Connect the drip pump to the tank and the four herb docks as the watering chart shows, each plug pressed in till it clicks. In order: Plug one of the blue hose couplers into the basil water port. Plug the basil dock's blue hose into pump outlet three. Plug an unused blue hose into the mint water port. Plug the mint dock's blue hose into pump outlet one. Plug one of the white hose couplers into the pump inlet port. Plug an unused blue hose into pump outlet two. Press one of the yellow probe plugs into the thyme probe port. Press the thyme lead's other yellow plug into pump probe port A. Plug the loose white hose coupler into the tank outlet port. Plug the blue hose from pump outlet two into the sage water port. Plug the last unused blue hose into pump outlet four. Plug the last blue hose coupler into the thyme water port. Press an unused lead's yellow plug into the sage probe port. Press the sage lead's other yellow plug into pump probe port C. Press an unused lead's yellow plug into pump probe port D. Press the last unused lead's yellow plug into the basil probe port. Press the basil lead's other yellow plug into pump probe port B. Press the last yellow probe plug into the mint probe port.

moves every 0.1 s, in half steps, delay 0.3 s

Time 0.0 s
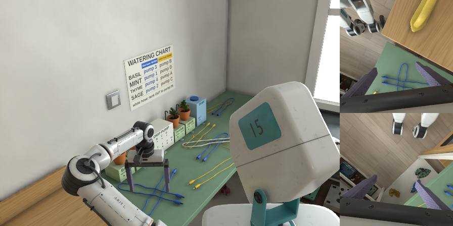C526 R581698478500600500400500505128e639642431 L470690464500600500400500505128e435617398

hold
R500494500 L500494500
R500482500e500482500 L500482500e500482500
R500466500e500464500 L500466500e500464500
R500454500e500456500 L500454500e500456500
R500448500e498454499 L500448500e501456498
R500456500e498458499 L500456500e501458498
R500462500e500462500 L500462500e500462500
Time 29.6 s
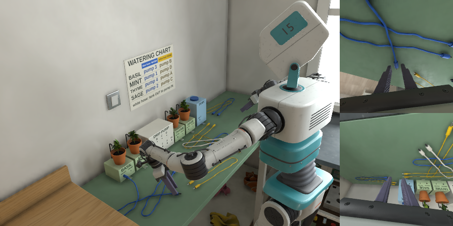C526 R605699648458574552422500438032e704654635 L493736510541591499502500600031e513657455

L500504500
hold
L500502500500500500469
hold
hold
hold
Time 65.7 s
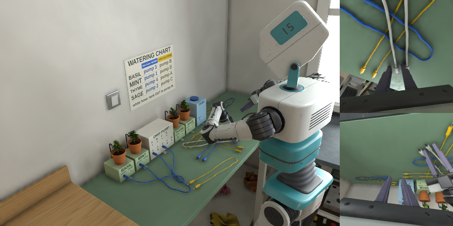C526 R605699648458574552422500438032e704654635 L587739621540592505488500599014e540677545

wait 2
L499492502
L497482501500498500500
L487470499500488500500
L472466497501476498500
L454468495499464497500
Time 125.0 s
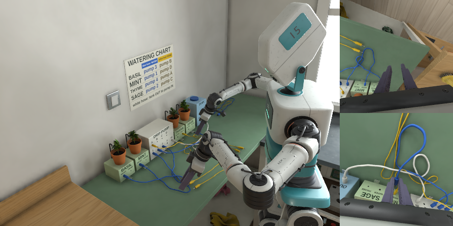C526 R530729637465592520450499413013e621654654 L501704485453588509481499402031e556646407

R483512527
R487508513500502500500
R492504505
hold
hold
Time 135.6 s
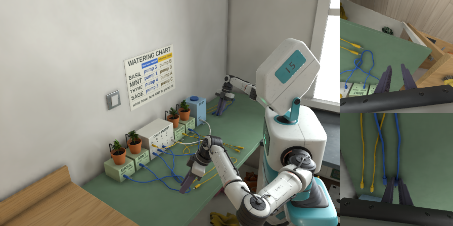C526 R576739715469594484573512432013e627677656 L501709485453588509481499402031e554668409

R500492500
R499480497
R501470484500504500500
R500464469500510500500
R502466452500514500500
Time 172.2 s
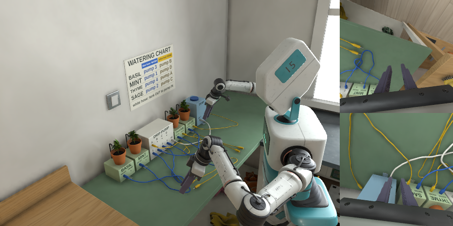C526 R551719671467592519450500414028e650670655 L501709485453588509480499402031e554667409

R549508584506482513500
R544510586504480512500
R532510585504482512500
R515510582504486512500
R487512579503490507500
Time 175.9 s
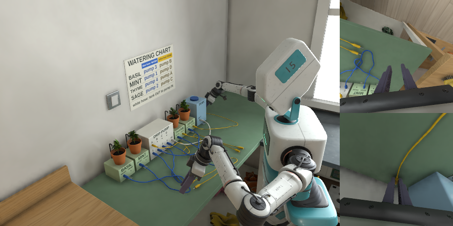C526 R542738726444582513477500403011e622677656 L501709485453588509481499402031e554667409

R503482499
R518472494e531480507
R535466489500502500500
R556468481500504500500
R573474472500504500500
R581478460497506501500e614488486
R582482447497506501500e612492478
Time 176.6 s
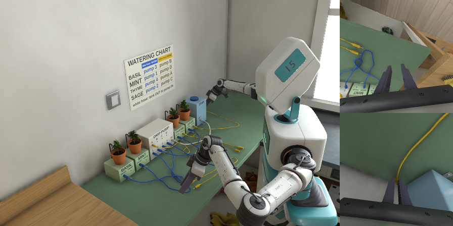C526 R548732725445582514475500403011e636673657 L501709485453588509481499402031e554667409

R575482436498506499500e608492470
R563478428498506499500
R542480420497506501500
R523482413498506499500
R499482410498506499500
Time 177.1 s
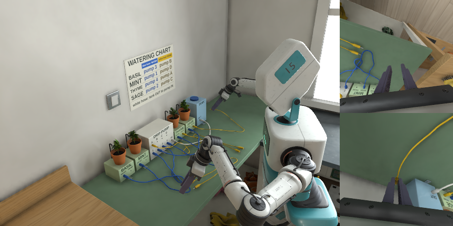C526 R569726711446582519469501405011e666669650 L501709485453588509481499402031e554667409

R480482407498506499500
R466484406498506499500
R461486408497506501500e492498505
R451488411499506502500e477504514
R444490416500506500500e459504524
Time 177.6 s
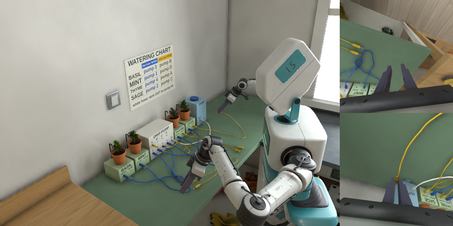C526 R570721686447582522462501407011e676665644 L501709485453588508481499402031e554667409

R436492421498506499500e440508533
R431494425497508501500e426516536
R429494425499508502500
R429494425500506500500
R429494425500506500500
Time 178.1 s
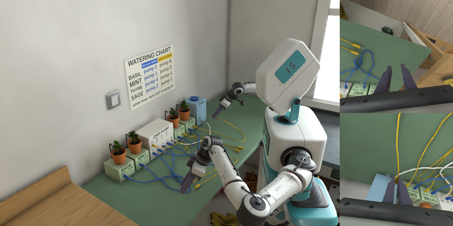C526 R557718664449582525457500410011e667666649 L501709485453588509481499402031e554667409

R429494425500506500500
R429496425500506500500
R427494427499508502500
R427494427501508503500e379512482
R429494425502506501500e380506470
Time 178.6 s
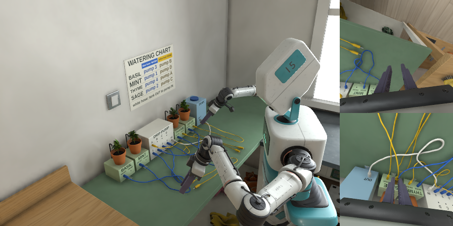C526 R536716641451582528450500413011e631674657 L501709485453588508481499402031e554667409

R429494425500506500500e385506462
R429496425499506502500e389504451
R429494425499506502500
R429492425501506503500
R429494425500506500500
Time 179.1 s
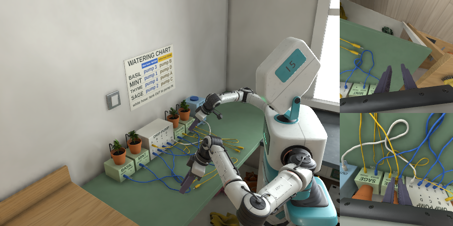C526 R515715620453582532444500417011e598676648 L501709485453588508481499402031e554667409

R428494430500506500500
R434498443501506503500
R438504459501504503500
R446508481499502502500e469494459
R459512498e483492478
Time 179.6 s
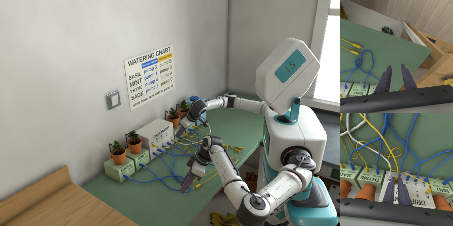C526 R496713600456582535439500421011e574676628 L501709485453588508481499402031e554667409

R472510507e494500491
R484508511
hold
hold
hold
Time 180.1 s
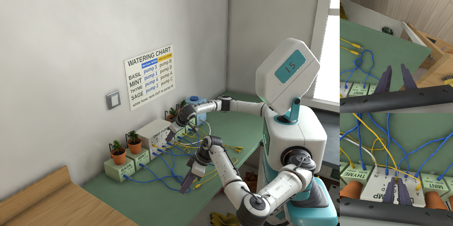C526 R484716597456582536437500422011e569675622 L501709485453588509481499402031e554667409

R495500504
R490502508502502501500
R488500509
R486500510
R485498512
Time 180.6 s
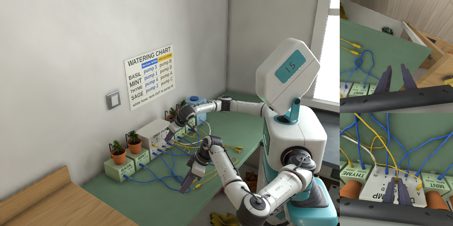C526 R483716598455582536437500422011e569675621 L501709485453588509481499402031e554667409

R484498514
R481498516
R481498516
R478498520
R481498516
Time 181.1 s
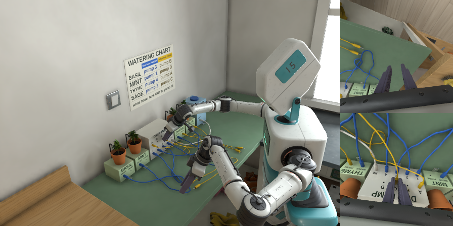C526 R480716600456582536437500423011e569675620 L501709485453588509481499402031e554667409

R481498516
R483498516503500507500
R493500507
R500500500
R503500499
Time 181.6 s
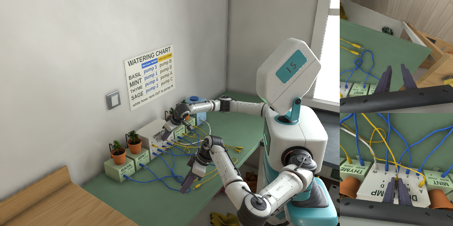C526 R479716601458583535437501422011e568675619 L502709484453588509481499402031e554667409

hold
hold
R501500498500500500518
hold
hold
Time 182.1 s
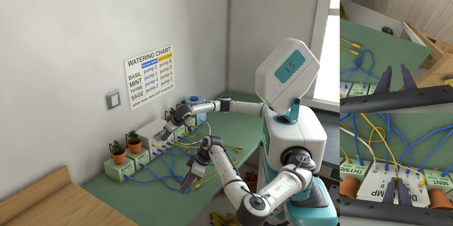C526 R479716601455581536437500422011e569675621 L501709485453588509481499402031e554667409

hold
hold
hold
R505490496
R511482493
R521472489500494500500
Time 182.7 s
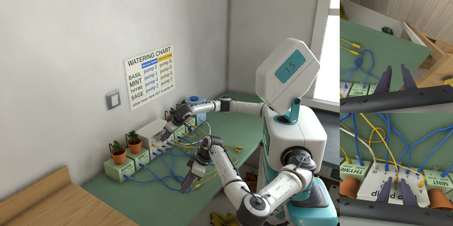C526 R479716601455582536437500422029e569676621 L501709485453588509481499402031e554667409

R531468488499486497500
R545472488499474497500e534486547
R558480489499460497500e552492565
R570492494498448496500
R576504495499438494500
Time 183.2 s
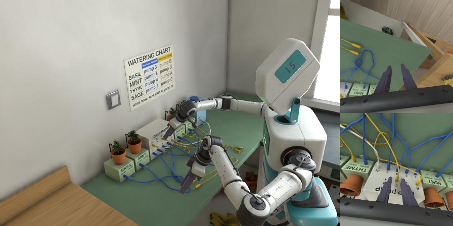C526 R487709598452582531446500416029e573673627 L501709485454588509481499402031e554667409

R576508495499434494500
R578508496499434494500
R578506496499434494500
R579508494500434493500
R579508494501434494500
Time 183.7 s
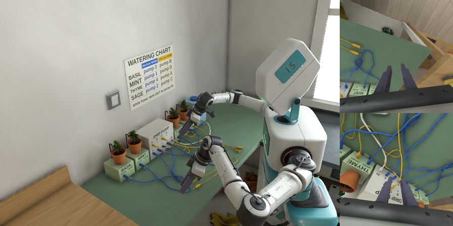C526 R505709597445583503495501400029e590675643 L501709485453588509480499402031e554668409

R578508496501432494500
R579510497501432494500
R578512496500434496500
R578516496502434497500e546492509
R577520498503434495500
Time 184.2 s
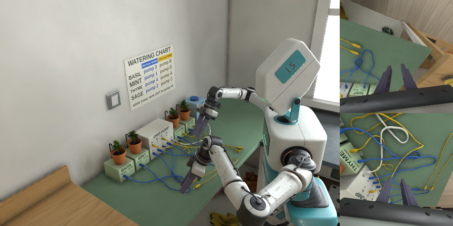C526 R529711596460586470561501421029e616676655 L501709485453588509480499402031e554668409

R575522497505434496500
R575524497504434498500
R575524500504434498500
R575524500504434498500
R575524497506434499500
